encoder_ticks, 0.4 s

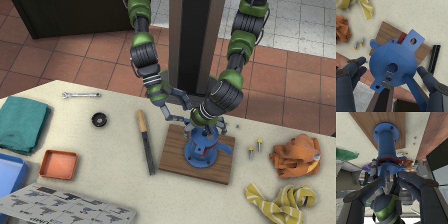R joints -17 -5 109 15 -46 -136, 520 31 281, 17 75 -64, -98 22 0, 30, tips 0 -24 145, 12 22 146, -12 23 147. L joints -9 12 94 27 -88 121, 557 116 225, 0 14 -99, 33 -93 -13, 111, tips 0 64 146, 12 -64 147, -12 -64 146. Torso joints 831. Camera 1038 64 1277, -45 -8 -89, -18 98 1
1855,1992,3293,2224,1529,504,30,0,-24,145,12,22,146,-12,23,147,1948,2189,3119,2357,1047,3422,111,0,64,146,12,-64,147,-12,-64,146,831

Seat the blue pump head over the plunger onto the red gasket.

1855,1992,3292,2224,1529,504,30,0,-24,146,12,23,146,-12,23,147,1946,2195,3112,2356,1050,3423,101,0,57,146,12,-56,147,-12,-56,146,831
